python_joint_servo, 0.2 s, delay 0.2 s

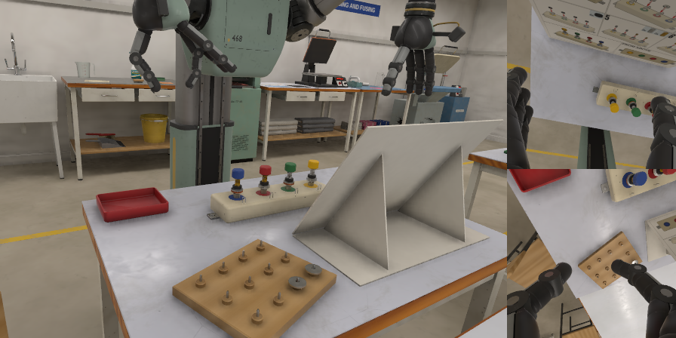R joints 4 117 4 126 -68 27 66, 402 -402 305, 11 13 -98, 38 91 16, 42, tips 0 -31 145, 23 104 128, 0 29 147, -23 104 128. L joints 125 12 -122 84 -70 37 -112, 582 81 312, 0 0 -100, 0 -100 0, 126, tips 0 76 145, 23 -74 147, 0 -74 147, -23 -74 147. Torso joints 783. Base. Camera 982 -713 357, -71 63 -30, 65 76 7
right.servo_j([0.063, 2.042, 0.062, 2.196, -1.187, 0.474, 1.153])
right.gripper.move(0.042)
right.move_thumb(0.000, -0.031, 0.145)
right.move_index(0.023, 0.104, 0.128)
right.move_middle(0.000, 0.029, 0.147)
right.move_ring(-0.023, 0.104, 0.128)
left.servo_j([2.188, 0.206, -2.131, 1.459, -1.230, 0.643, -1.950])
left.gripper.move(0.126)
left.move_thumb(0.000, 0.076, 0.145)
left.move_index(0.023, -0.074, 0.147)
left.move_middle(0.000, -0.074, 0.147)
left.move_ring(-0.023, -0.074, 0.147)
torso.move(0.783)
base.move(0.000, 0.000, 0.000)

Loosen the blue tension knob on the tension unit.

right.servo_j([0.317, 1.898, -0.216, 2.219, -1.189, 0.429, 1.204])
right.move_index(0.023, 0.104, 0.129)
right.move_ring(-0.023, 0.104, 0.129)
left.servo_j([2.188, 0.206, -2.132, 1.458, -1.230, 0.643, -1.951])
